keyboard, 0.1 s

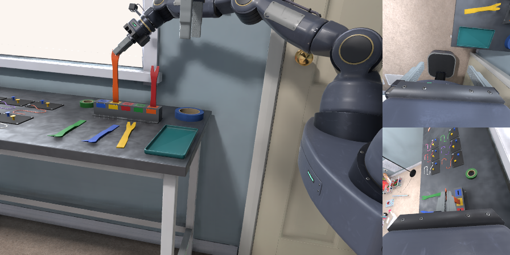R -254 109 1075, -71 69 -15, 17 37 91, 3. L 1 16 646, 0 100 0, 18 0 98, 110. Camera 344, 2 33 94, 100 -7 0

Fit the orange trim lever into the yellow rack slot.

R> x3
